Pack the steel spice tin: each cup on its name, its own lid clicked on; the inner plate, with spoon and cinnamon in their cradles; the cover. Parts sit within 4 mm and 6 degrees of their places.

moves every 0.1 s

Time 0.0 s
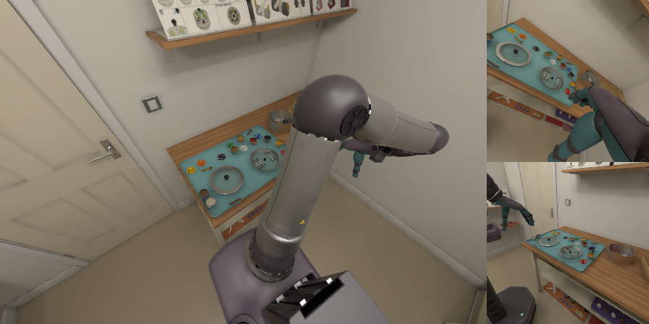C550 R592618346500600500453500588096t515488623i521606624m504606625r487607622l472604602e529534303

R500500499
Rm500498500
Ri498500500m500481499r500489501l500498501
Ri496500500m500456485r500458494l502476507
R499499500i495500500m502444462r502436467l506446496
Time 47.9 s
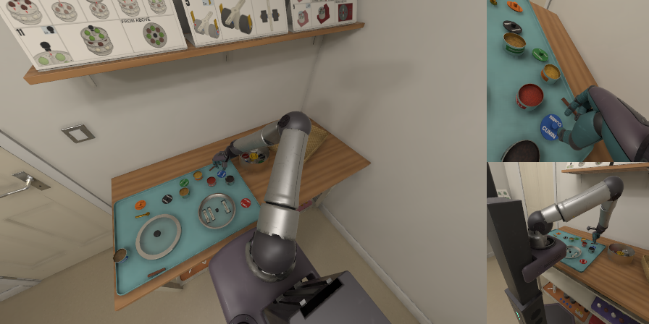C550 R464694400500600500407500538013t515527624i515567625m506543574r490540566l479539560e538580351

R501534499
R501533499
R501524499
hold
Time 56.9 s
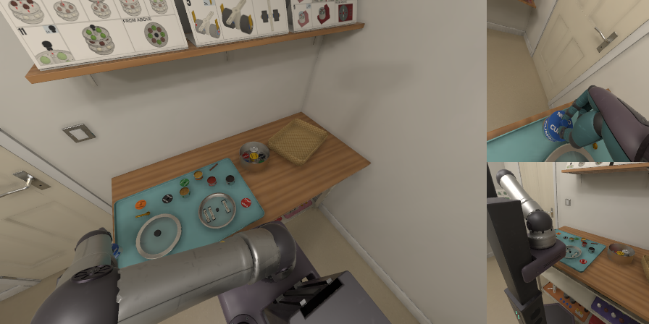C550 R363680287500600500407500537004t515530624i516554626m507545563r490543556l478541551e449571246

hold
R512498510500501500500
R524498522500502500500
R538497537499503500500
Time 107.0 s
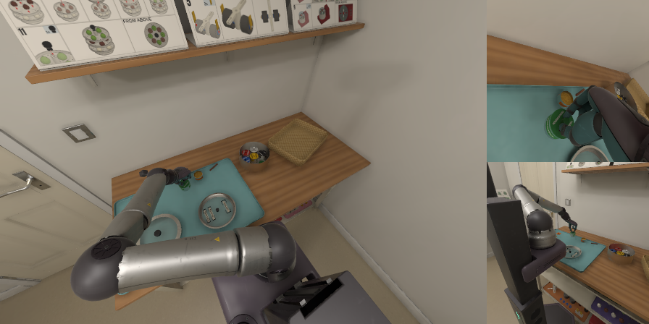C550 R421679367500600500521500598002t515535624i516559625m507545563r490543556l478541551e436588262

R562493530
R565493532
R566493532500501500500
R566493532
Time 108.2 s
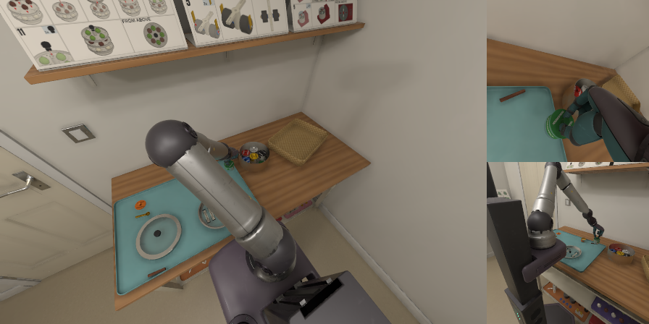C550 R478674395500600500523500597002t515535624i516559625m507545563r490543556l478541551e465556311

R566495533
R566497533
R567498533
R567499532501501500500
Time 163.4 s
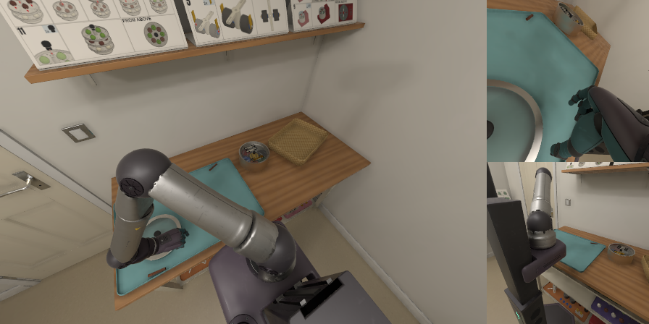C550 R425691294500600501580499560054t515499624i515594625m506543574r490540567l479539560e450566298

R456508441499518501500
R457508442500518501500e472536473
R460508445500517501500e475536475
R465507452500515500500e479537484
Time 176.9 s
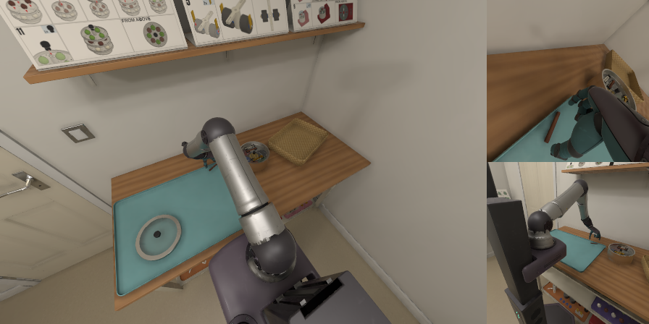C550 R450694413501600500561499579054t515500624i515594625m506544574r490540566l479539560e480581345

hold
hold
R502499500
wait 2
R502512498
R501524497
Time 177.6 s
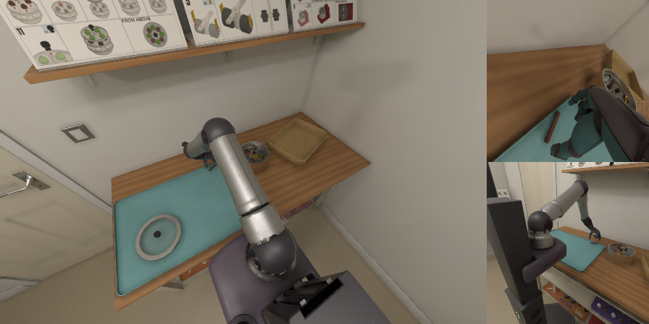C550 R450696413500600500561500579054t515500624i515594625m506544574r490540566l479539560e480581345

R501533497
R501532498
R501523499
R501513499500500501500
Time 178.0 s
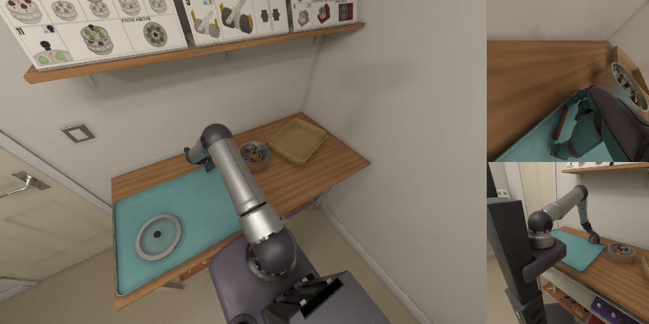C550 R450705412501600500561500579054t515500624i515594625m506544574r490540566l479539560e478588346

hold
Rt500506500i500494500
hold
Rt500506500i500494500
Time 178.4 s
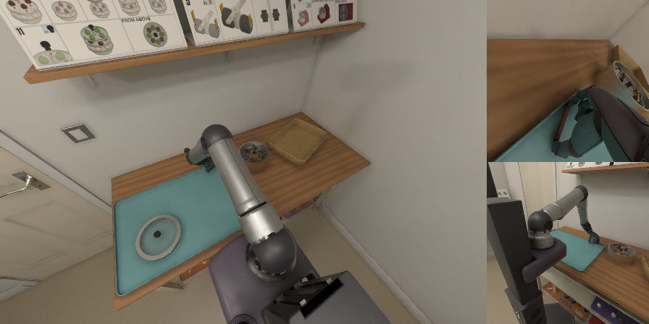C550 R450706412500600500561500579047t515504624i515589625m506544574r490540566l479539560e478588347

Rt500506500i500494500
Rt500501500i500499500
Rt500505500i500495500m500500499r500500499l500500499
Rt500507500i500494500m500500497r500500497l500500497
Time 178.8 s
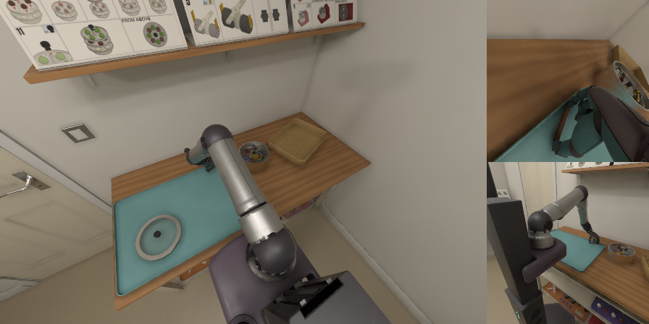C550 R450706412500600500561500579046t515505624i515588625m506544574r490540566l479539560e478588347

Ri500493500
Rt500507500i500493500m500500497r500500497
Rm500500497r500500497l501501497
Rm500500497
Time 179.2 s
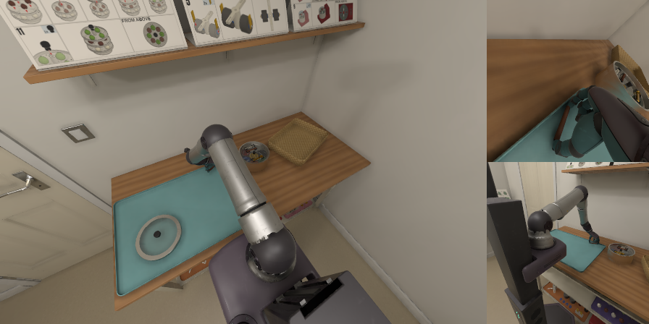C550 R450706412500600500561500579045t515506624i514587625m506544570r490540562l479539556e478588347

Rm500500497r500501498
hold
R502497500m500500498r500501499l500501499
R502485500
R504471501
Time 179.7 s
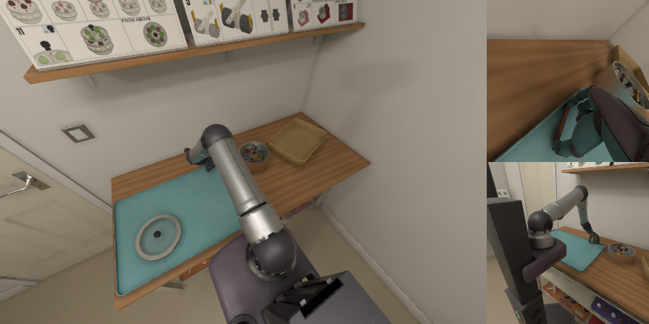C550 R450706412500600500561500579045t515506624i514587625m506544567r490541560l479540554e478588347

R512457505500502500500
R522450510500504500500e519467494
R535451517500508500500
R546457523500510500500
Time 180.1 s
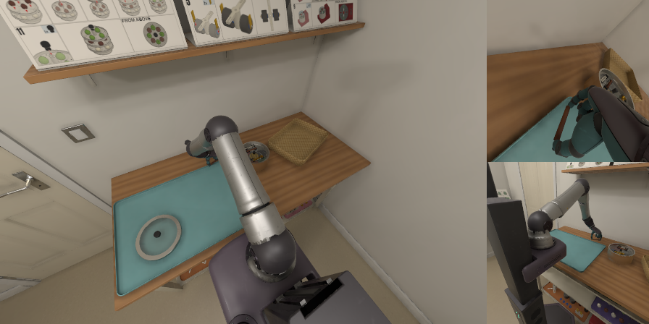C550 R455691415500600500564500577045t515506624i514587625m506544566r490541560l479541554e483578345

R554465527500512500500
R559472529500513500500
R561479530500514500500
R562484531500514500500
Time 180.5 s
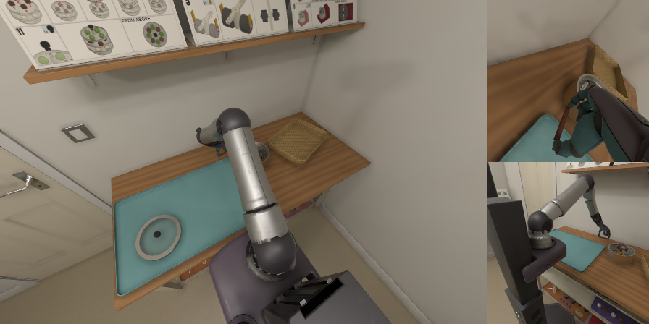C550 R472682423500600500574500568045t515506624i514587625m506544566r490541560l479541554e493574347

R564490532500514500500e526508512
R564494532500513500500e524512513
R565497532500513500500
R563499531500513500500
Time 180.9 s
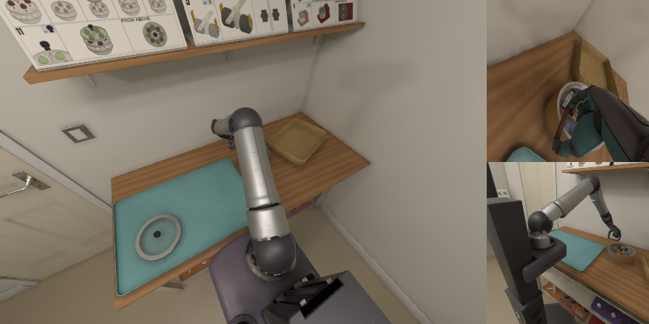C550 R491679434500600500583500556045t515506624i514587625m506544566r490541560l479541554e501576350

R559499529500513499500
R551500524500511500500
R535499516
R519499508501504500500
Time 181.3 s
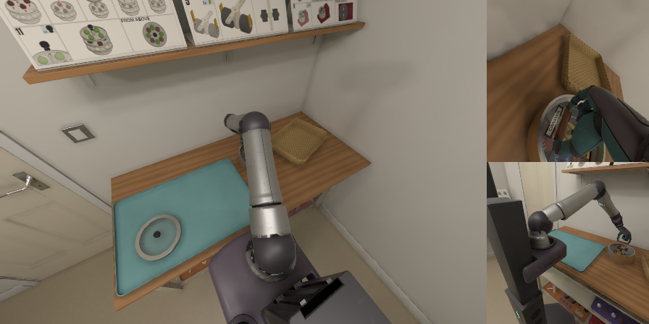C550 R508679442500600499589501545045t515506624i514587625m506544566r490541560l479541554e508582354

hold
hold
hold
hold
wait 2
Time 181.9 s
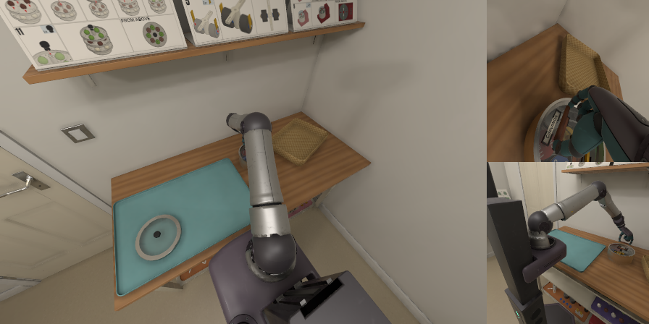C550 R510679443500600500590500544045t515506624i514587625m506544566r490541560l479541554e509583354

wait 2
R499510498
R499521498500499500500
R499528498
R500527499
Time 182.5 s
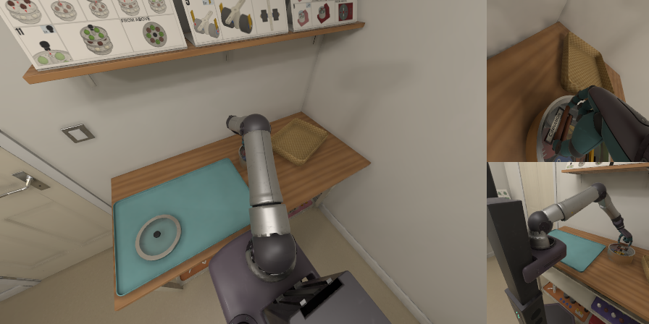C550 R509683442500600500590500544045t515506624i514587625m506544566r490541560l479541554e508585355

R500519499500500500500
hold
hold
hold
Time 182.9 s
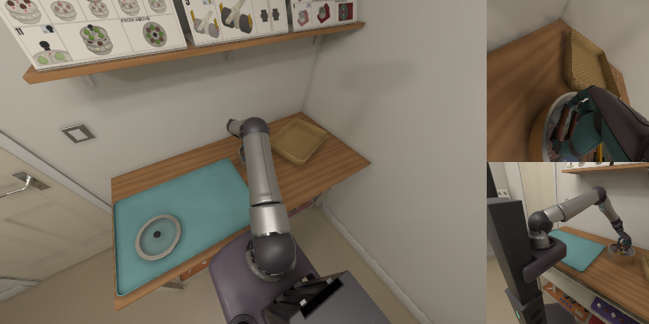C550 R509689442500600500590500544045t515506624i514587625m506544566r490541560l479541554e508589356

hold
Rt500505500i501495500r500501499
Rt500502500i500498500r500500499
Rt500499500i500501500r500499500
Rt500497500i500503500r500500501
Rt500495500i500505500
hold
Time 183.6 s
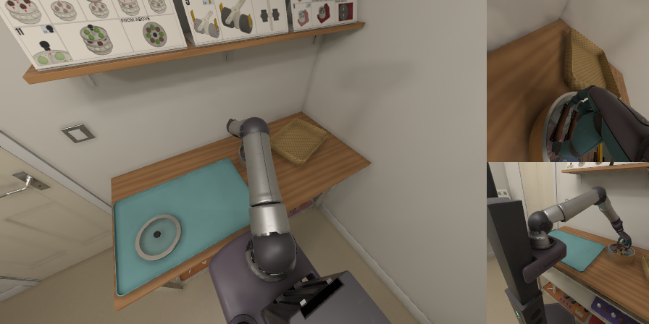C550 R509689442500600500590500544049t515503624i515590625m506544566r490541560l479541554e508589356

Rt500498500m500500502r500500502l500500502
Rm500500505l500498503
Rt500501500m500500506r499500503
Ri500499500m500500505l500498503
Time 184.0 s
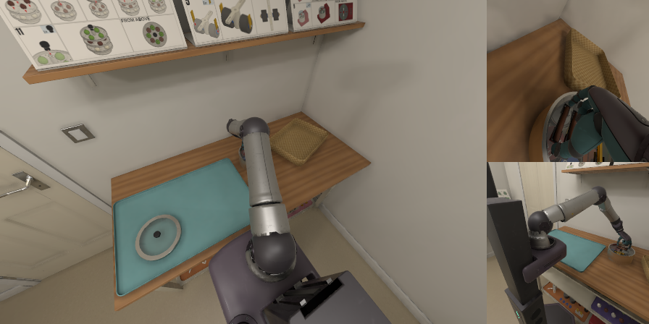C550 R509689442500600500590500544052t515501624i515592625m506544571r490541562l479539556e508589356

Rm500500503r500500502l500500502
Rr500500502
Rm500500501r500500502l501500502
hold
Rr500499501
R500497499r500499501
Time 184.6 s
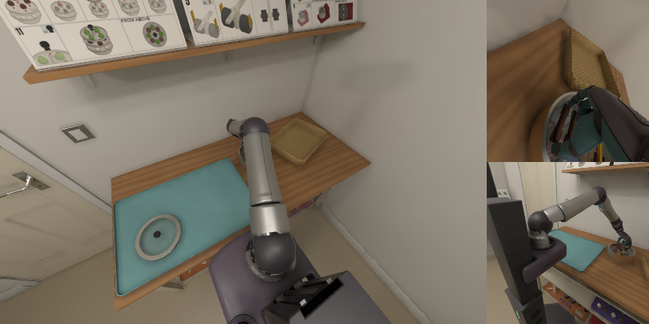C550 R509689442500600500590500544051t515502624i515592625m506544574r490540566l479539560e508589356

R500489499
R500478499
R501469499e500482493
R501466499
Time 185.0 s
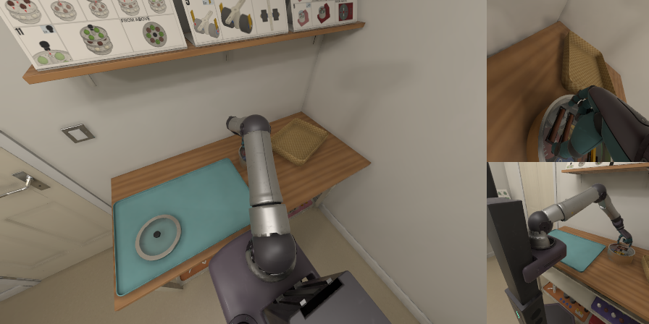C550 R509683442500600500590500544051t515502624i515592625m506544574r490540566l479539560e508586355

R501473499
hold
hold
R500498499
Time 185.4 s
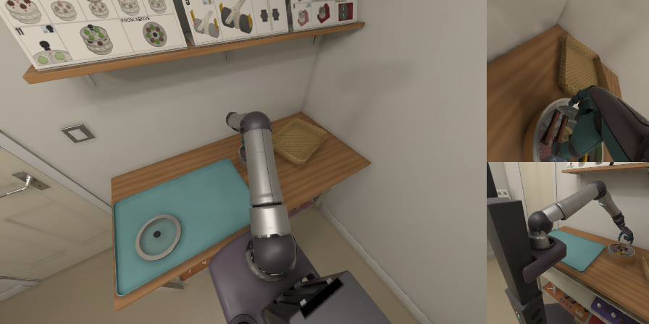C550 R509678442500600500590500544051t515502624i515592625m506544574r490540566l479539560e508582354

hold
hold
R491499488500498500500t500513500i500486500
R481500476500495500500
R469500461500493500500t500513500i500487500
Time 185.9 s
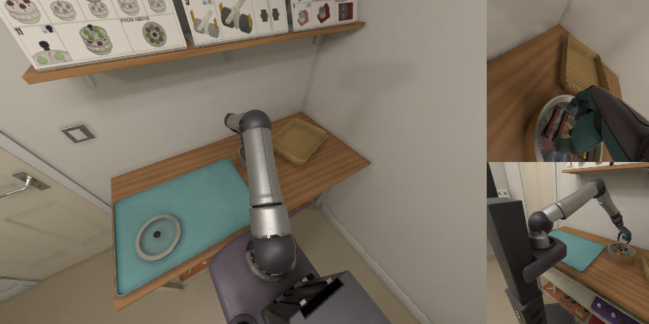C550 R507678440500600500589500546037t515511624i514581625m506544574r490540566l479539560e508580353

R461501451500491500500t500502500i501497500
R457501445500490500500t500504500i501495500m500500497r500500497l500500498
R454502443500489500500t500502500i500499500m500500501r500501500l500501500e477469476
R454502442500489500500i500496500m501500500r500501500l500501499e476472476
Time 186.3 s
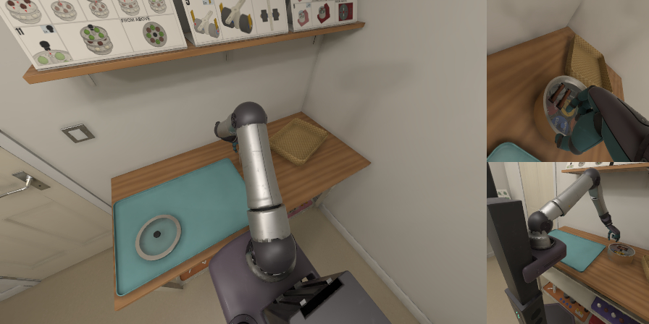C550 R494678425500600500584500555028t515516624i515575625m506544573r490540565l479539559e503569346

R454502442500489500500i500501500m500500502r500500502l500500501e475475476
R454502442499489500500e477479477
R454502442499489500500
R454503442499490500500
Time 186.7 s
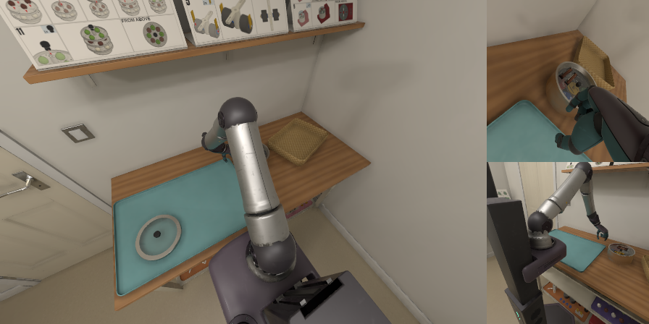C550 R478679405500600500576500565028t515517624i515576625m506544574r490540566l479539560e495562339

R454503442500490500500
R455504442500490500500
R455503442500489500500
R455504442500489500500
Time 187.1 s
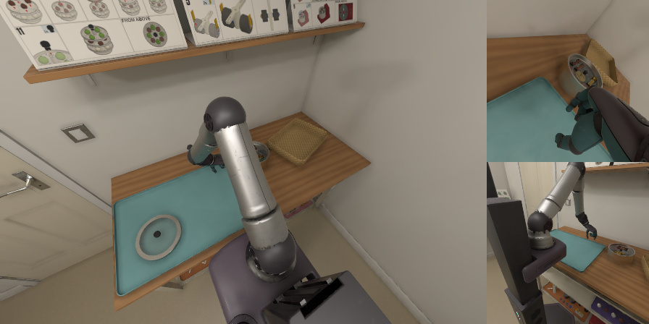C550 R463681388500600500568499574028t515517624i515576625m506544574r490540566l479539560e488558333

R454503442500489501500
R455503442499489500500e474496479
R454503442499489500500
R455504442499489500500
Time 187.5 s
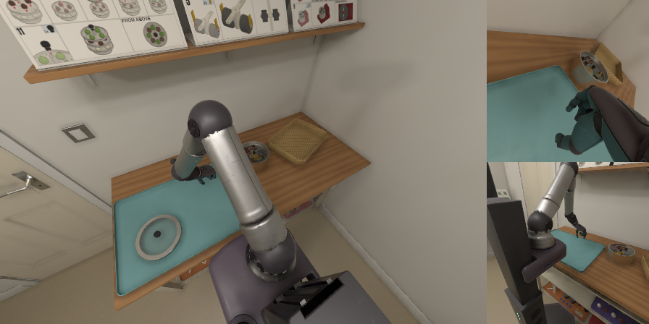C550 R448682370500600500558500581028t515517624i515576625m506544574r490540566l479539560e480556326

R455504443500489500500
R455504443500489500500
R454503443500489501500
R455503443500489501500
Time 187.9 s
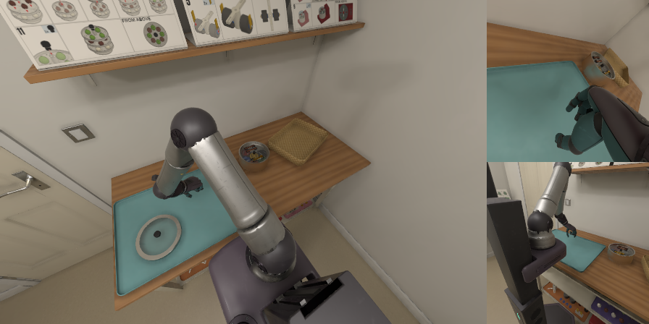C550 R434683352500600500548500588028t515517624i515576625m506544574r490540566l479539560e472557320

R455503442500489501500
R455503442500489500500
R455503442500489500500
R455504442499490500500
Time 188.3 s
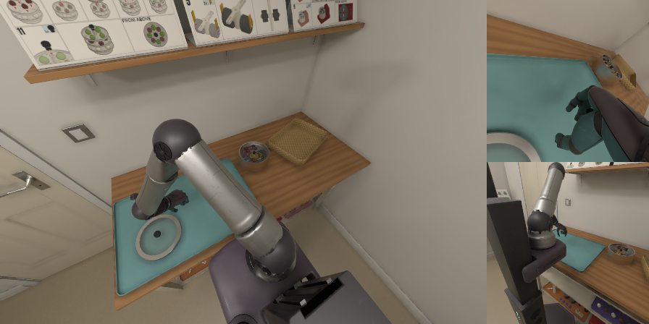C550 R419684335500600500538499593028t515517624i515576625m506544574r490540566l479539560e463560315

R455503443500490500500
R455504442499489500500e471516474
R455503443500489500500
R459503447500490500500
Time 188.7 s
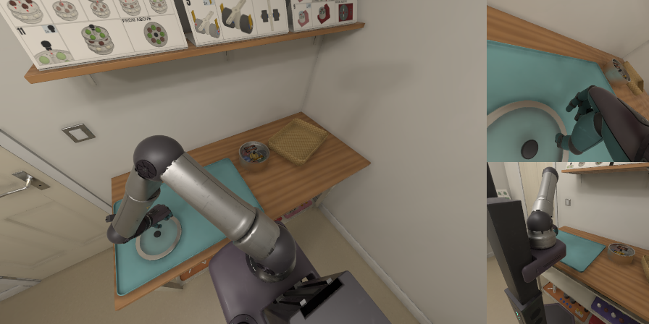C550 R405686317501600500527500596028t515517624i515576625m506544574r490540566l479539560e455565307

R464502454500491501500
R476502469
hold
R496500493
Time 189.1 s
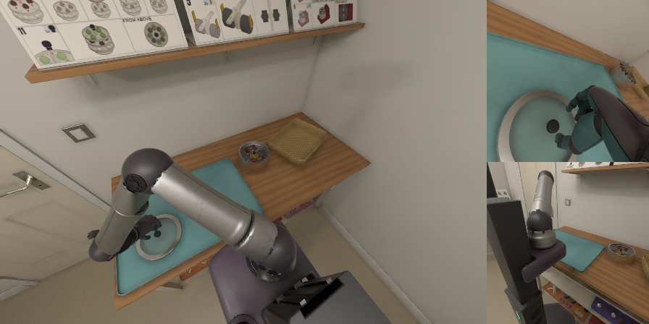C550 R397686308500600500521500598028t515517624i515576625m506544574r490540566l479539560e449569302

hold
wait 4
R502499500
R503499501
hold
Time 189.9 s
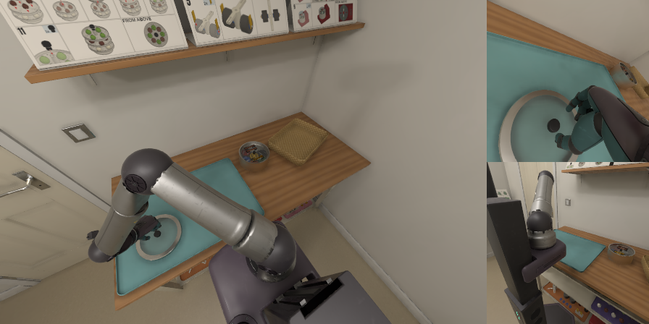C550 R397686307500600500521500598028t515517624i515576625m506544574r490540566l479539560e449569302

hold
hold
hold
R502508500
R502518500
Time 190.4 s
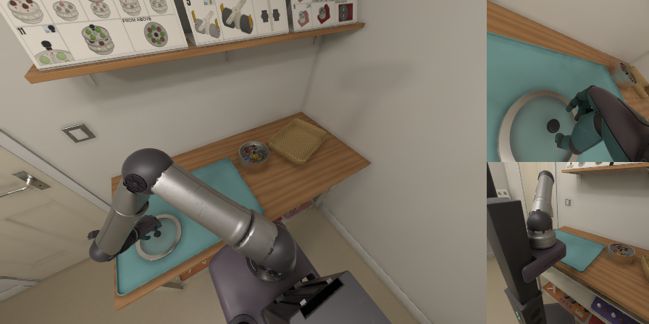C550 R397687308500600500521500598028t515517624i515576625m506544574r490540566l479539560e449569302

R502529500
R501535500
R501533500
R502528499
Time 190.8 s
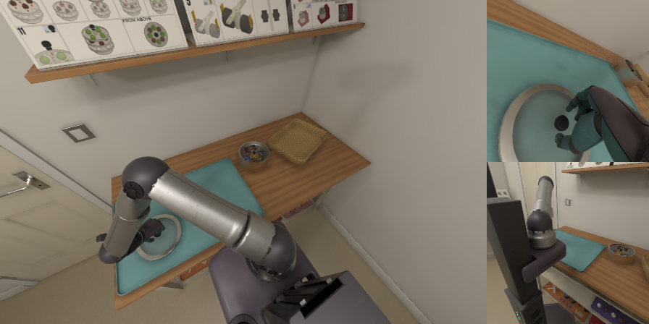C550 R397696308500600500521500598028t515517624i515576625m506544574r490540566l479539560e445576302

R502517499
hold
hold
Rt500505500i500496500
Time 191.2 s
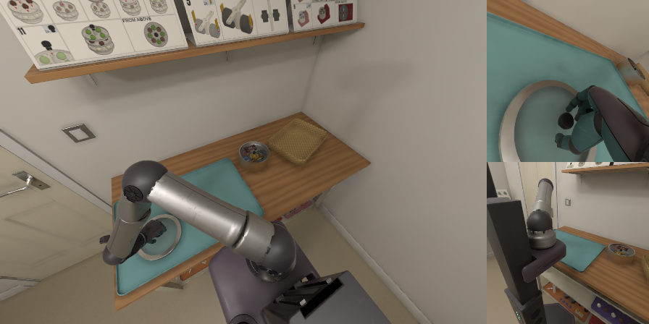C550 R397701308500600500521500598028t515517624i515576625m506544574r490540566l479539560e443579302

hold
Ri500496500
Rt500504500i500496500
hold
Rt500504500i500496500
Rt500504500i499496500
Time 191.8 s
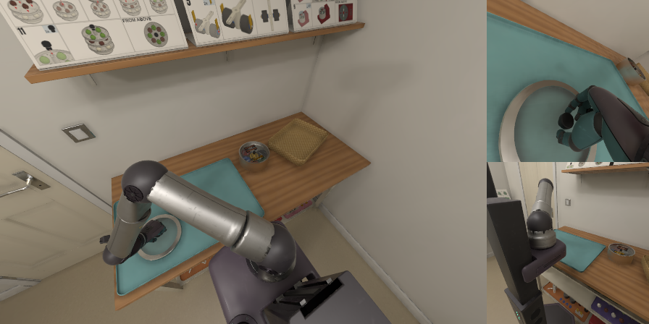C550 R397701308500600500521500598019t515523624i516571625m506544574r490540566l479539560e443579302

Rt500504500
Rt500504500i500496500
Rt500502500i500498500
Rt501508498i502491498m500500498r500500498l500501498
Rt501515496i502485496m500500497r500500497l501500497
Rt501516495i502484495m500500497l501501497
Rt501517495i502483495m500500497r500500497l501501497
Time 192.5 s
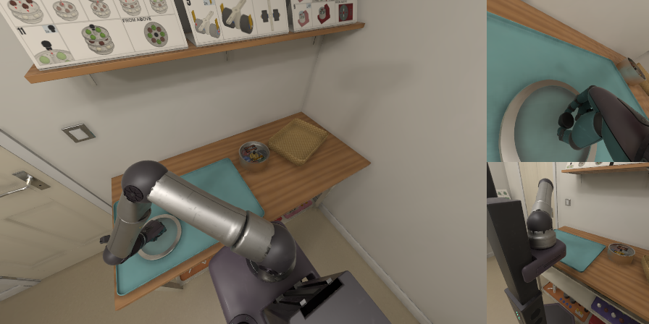C550 R397701308500600500521500598013t515528624i516567625m506544572r490540564l479539557e443579302

Rm500500497r500500497
Rm500500497l500500498
Rm500500497r500500497l500500498
hold
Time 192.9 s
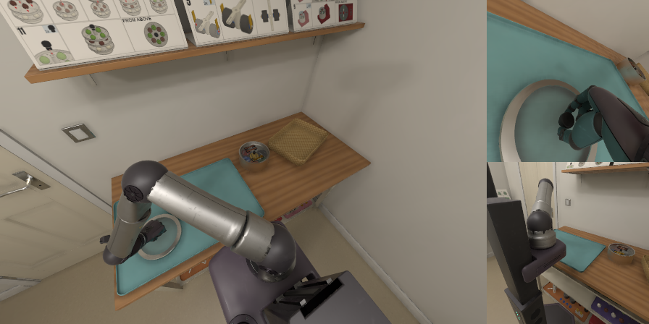C550 R397701308500600500521500598012t515528624i516566625m506544568r490540560l479540554e443579302

Rm500500497r500501497l500501498
R501497500
R503485502m500500497r500501498l500501498
R507472505
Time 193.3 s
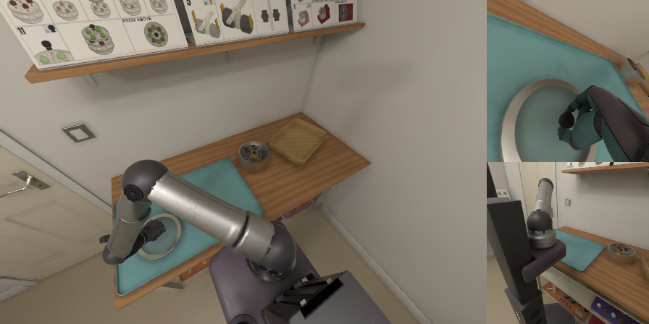C550 R397699308500600500521500598011t515528624i516566625m506544565r490541558l478541552e444579302

R518463517
R531462529m500501498r499501499
R542470542e534463518
R548479549e535466519
